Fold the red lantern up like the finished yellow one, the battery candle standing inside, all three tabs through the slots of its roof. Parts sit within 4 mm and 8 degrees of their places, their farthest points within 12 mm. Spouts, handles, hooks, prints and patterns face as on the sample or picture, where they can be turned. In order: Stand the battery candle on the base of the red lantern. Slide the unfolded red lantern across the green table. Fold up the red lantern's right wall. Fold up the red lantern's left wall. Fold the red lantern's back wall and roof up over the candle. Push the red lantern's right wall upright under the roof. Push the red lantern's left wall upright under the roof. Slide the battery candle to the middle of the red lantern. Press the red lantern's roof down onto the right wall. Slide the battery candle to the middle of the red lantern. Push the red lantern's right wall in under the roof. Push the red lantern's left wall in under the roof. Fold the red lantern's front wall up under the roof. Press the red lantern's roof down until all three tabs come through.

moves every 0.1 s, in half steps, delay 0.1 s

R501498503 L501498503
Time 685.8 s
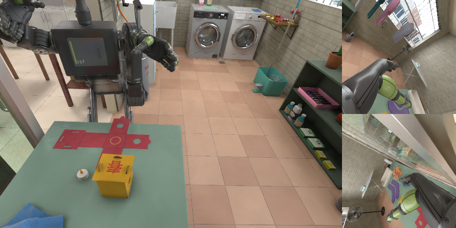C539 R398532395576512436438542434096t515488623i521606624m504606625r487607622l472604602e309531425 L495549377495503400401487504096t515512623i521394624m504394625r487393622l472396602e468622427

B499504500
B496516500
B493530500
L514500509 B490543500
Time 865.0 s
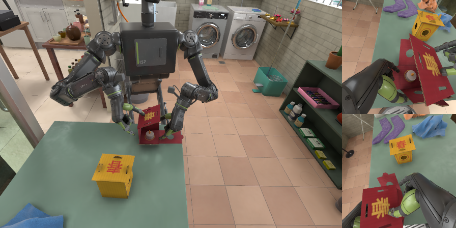C539 R476625384574567507467544417052t515501625i515592625m506543574r490540566l479539560e386621424 L500644395431572512478464591050t515499624i516413626m506456572r490459564l479460558e566639468

L502500499511500499500
L501500497512498501500
L501500497512498501500
L502500499511500499500
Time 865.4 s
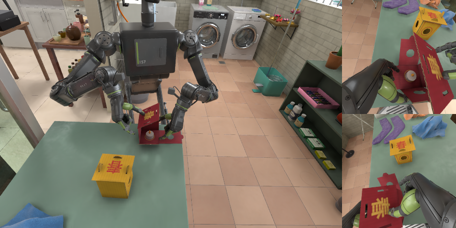C539 R476625384574567507467544417051t515501625i515592625m506543574r490540566l479539560e386620424 L500643394431570516478458588050t515500624i516412626m506456572r490460565l479461559e565637465

hold
L501502502
hold
hold
L500502500507498501500
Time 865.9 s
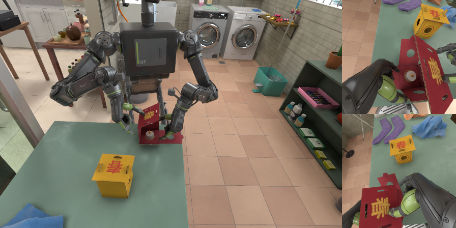C539 R476625384574567507468544417052t515501625i515592625m506543574r490540566l479539560e386620424 L500643394431570519478455587050t515500624i516412626m506456572r490460565l479461559e565637464

R499498503 L501500497512498501500
L501500497513500500500
L501500497513500500500
hold
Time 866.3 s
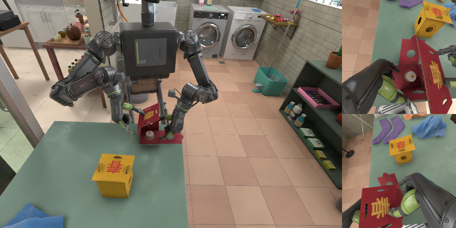C539 R476625384574567507467544417051t515501625i515592625m506543574r490540566l479539560e385620424 L500643393431568523478449584050t515500624i516412626m506456572r490460565l479461559e564635461

L501502502
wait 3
L502504504500500500500
hold
R501498502 L502504504500498500500
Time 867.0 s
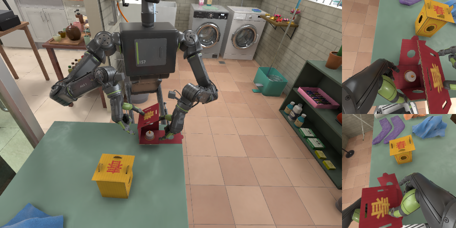C539 R476625384574567507467544417051t515501625i515592625m506543574r490540566l479539560e385620424 L500643393431568524479448583050t515500624i516412626m506456572r490460565l479461559e564635461

hold
hold
hold
L501504502500500500500
R501500502
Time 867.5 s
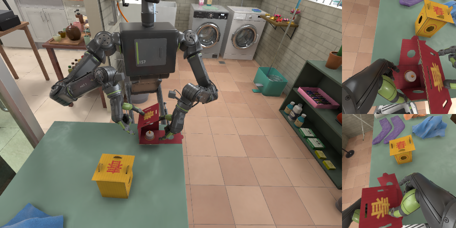C539 R475625384574567507467544417052t515501625i515592625m506543574r490540566l479539560e385620424 L500643393430568523479449584050t515500624i516413626m506456572r490460565l479461559e564635461

hold
R503502501
hold
R504502503
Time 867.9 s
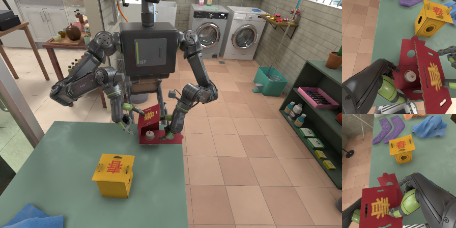C539 R476626384574567507467544417052t515501625i515592625m506543574r490540566l479539560e386621424 L500643393430568523479450584050t515500624i516413626m506456572r490460565l479461559e564635461

hold
hold
Rt500501499
hold
hold
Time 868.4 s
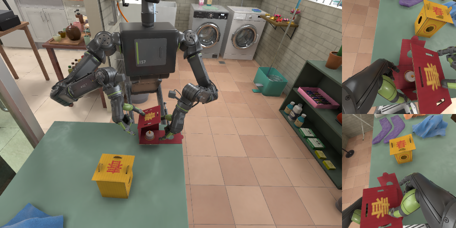C539 R476626384574567507467545417051t515501624i515592625m506543574r490540566l479539560e386621424 L500643393430568523479450584050t515500624i516413626m506456572r490460565l479461559e564635461

L500504504497498499500
R498498501 L501504506495498498500
L501506506493500499500
L501504506491500500500t500501500i499493499m500500502r500500501l500500501
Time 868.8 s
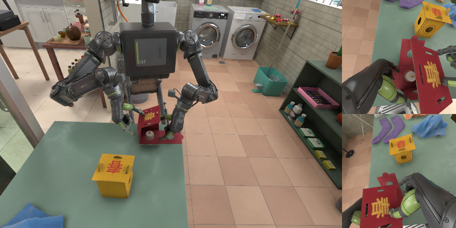C539 R476626384574567507467544417051t515502624i515592625m506543574r490540566l479539560e385621424 L500643394431569520478454586050t515500624i516413626m506456572r490460565l479461559e565636463

L504502507488504499500i499491499
Rt499500501 L506496504487506497500i499491499r500500501
L513490500489508496500i498491499
L520488495487510497500i499495499
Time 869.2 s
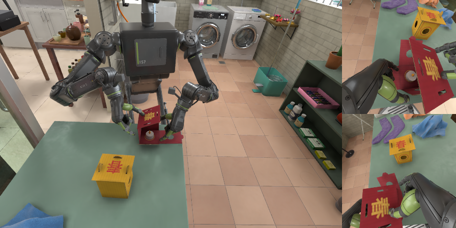C539 R476626384574567507467545417052t515501624i515592625m506543574r490540566l479539560e385621424 L501643394433572517482462590056t515501624i515404625m506456574r490460566l479461560e567637465

L522488494486510498500i500501500
L520490495486510498500i501503500
L516494492486512498500i501503500
L513498489485512496500
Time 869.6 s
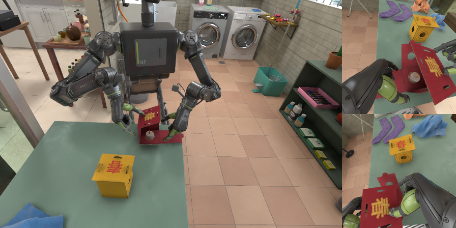C539 R476626384574567507467544417051t515502625i515592625m506543574r490540566l479539560e385621424 L506641392436575515489472595055t515501624i515405625m506456574r490460566l479461560e570636466

Rt500499500 L509500487485512496500i500501500
L505502487483512497500
L503502487484510499500
L501504488486510498500
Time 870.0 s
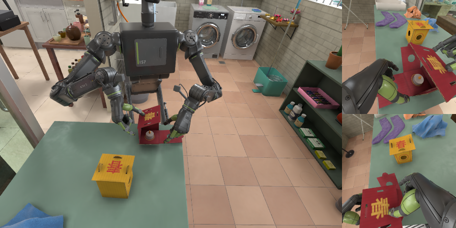C539 R476626384574567507467545417052t515501625i515592625m506543574r490540566l479539560e385621424 L507642388438578511497484599055t515501624i515406625m506456574r490460566l479461560e571635467

L498506487485512496500
L496508487483512497500
L492510488483510497500
Rt500501499 L488510490486510498500
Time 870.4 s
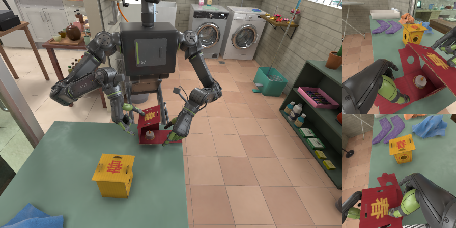C539 R476626384574567507467544417052t515501625i515592625m506543574r490540566l479539560e385621424 L506644385441581507506495600055t515501624i515406625m506456574r490460566l479461560e571636468

L486508494487510497500
L485508496490508498500
L486508503493506499500
L488508508493504499500
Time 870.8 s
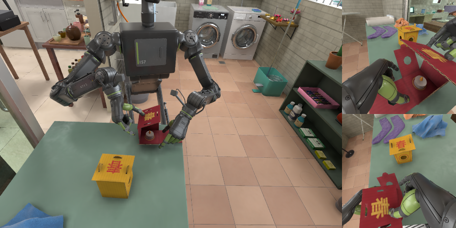C539 R476626384574567507467544417051t515501624i515592625m506543574r490540566l479539560e385621424 L503646384443582505512503599055t515501624i515406625m506456574r490460566l479461560e569637468

L493508508
L497510504
L499510503
hold
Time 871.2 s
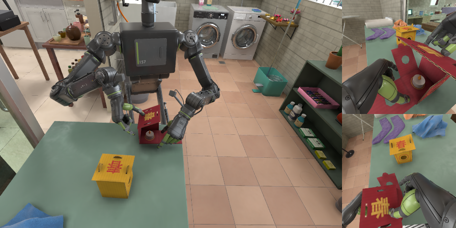C539 R476626384574567507467544417051t515502624i515592625m506543574r490540566l479539560e385621424 L502647384443582504513505599055t516501624i515406625m506456574r490460566l479461560e569638468

Rt499500501
Lt498499500
hold
R501500502 L498506505t497499500
L498502505496500502500
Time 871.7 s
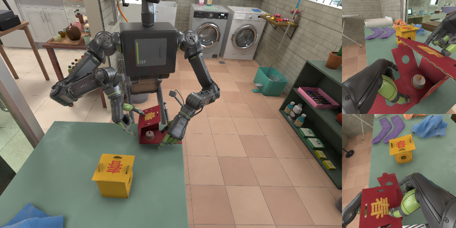C539 R476626384574567507467544417052t515501625i515592625m506543574r490540566l479539560e385621424 L502647384443582504513504599055t517501624i515406625m506456574r490460566l479461560e569638468

L498500505494502501500t497499500
L498500505492504502500t497499500
L498500505490504503500
L498498505488502503500
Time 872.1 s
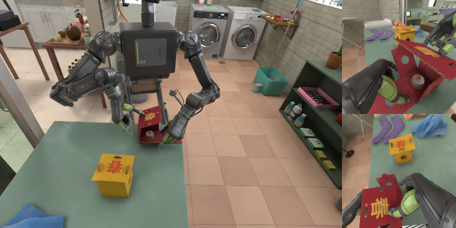C539 R476626384574567507467545417052t515501625i515592625m506543574r490540566l479539560e385621424 L502647384443582502516508598054t516501624i515406625m506456574r490460566l479461560e569638470

L499498507485502505500
L501498506483504506500t497499500
L501498506485504505500
L499498507483502506500
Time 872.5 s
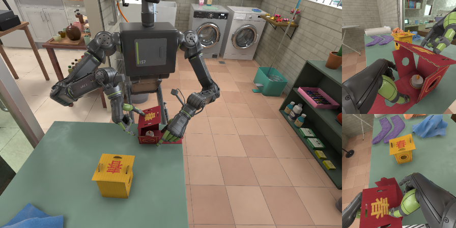C539 R476626384574567507467545417052t515501625i515592625m506543574r490540566l479539560e385621424 L501645385440580496518519597054t516501624i515406625m506456574r490460566l479461560e570640474

L501498506481502507500
L502498508482504509500
Rt500500499 L502498508482504509500t496499500
L501498506482504509500
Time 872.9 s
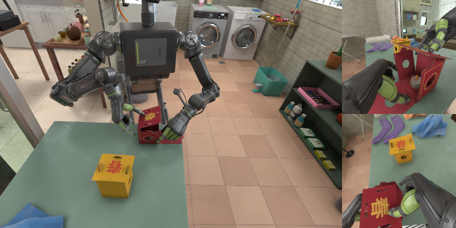C539 R476626384574567507467544417052t515501625i515592625m506543574r490540566l479539560e385621424 L501644386435575488519531593054t516500624i515406625m506456574r490460566l479461560e572642479

L499500507484504508500
L501502506488504508500
L500504504
L499504503496500502500
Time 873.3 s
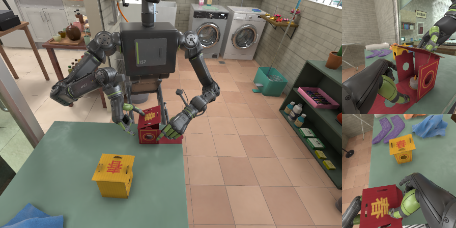C539 R476626384574567507467544417052t515501624i515592625m506543574r490540566l479539560e385621424 L502643387431570483520541589054t515500625i515406625m506456574r490460566l479461560e572642482

L498504501
Rt500500501 Lt496501499
hold
L499502503493500499500
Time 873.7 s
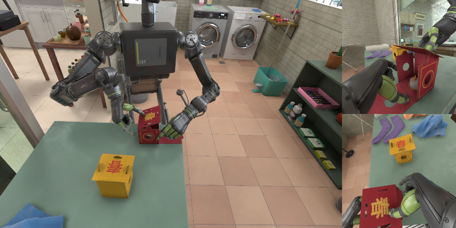C539 R476626384574567507467544417052t515501624i515592625m506543574r490540566l479539560e385621424 L501643387430570483520542589054t515500624i515406625m506456574r490460566l479461560e572643482

L499500507488500499500
L499500507487500500500
L501500506488500499500t496501500
L500502504493500499500
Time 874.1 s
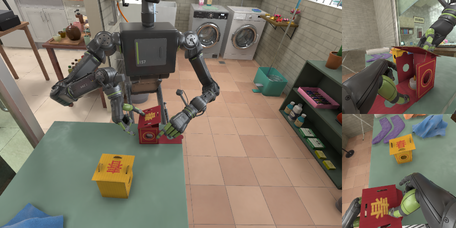C539 R476626384574567507467544417052t515501625i515592625m506543574r490540566l479539560e385621424 L501642388431569477520549585053t515499624i515406625m506456574r490460566l479461560e573643484

Lt495502500
hold
Lt495503500
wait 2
L500506500500500500500t495504499
R500500500t499501499
R500502500
